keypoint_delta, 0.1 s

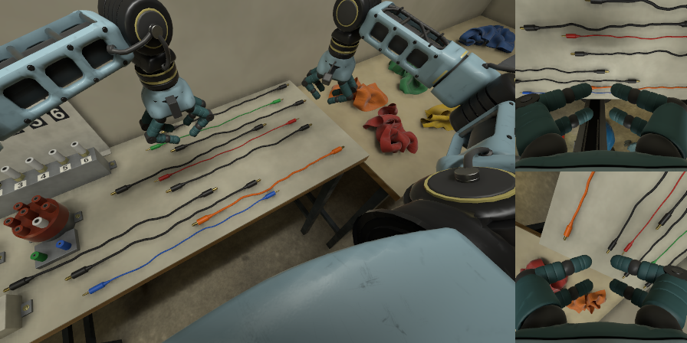R 185 410 503, -3 100 2, -88 -3 47, 20, tips 19 -18 109, 19 18 109, -19 18 109, -19 -19 109. L -158 358 323, 0 100 0, 86 0 50, 20, tips 19 18 109, 19 -18 109, -19 -18 109, -19 19 109. Base. Head -30 57. Camera 570, 0 84 54, 100 0 0

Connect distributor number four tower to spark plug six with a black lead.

R456551518494499481510501514t500500500i500500500m500500500r500500500 L500500500497500498504500502t500500500i500500500m500500500r500500500 B500500500
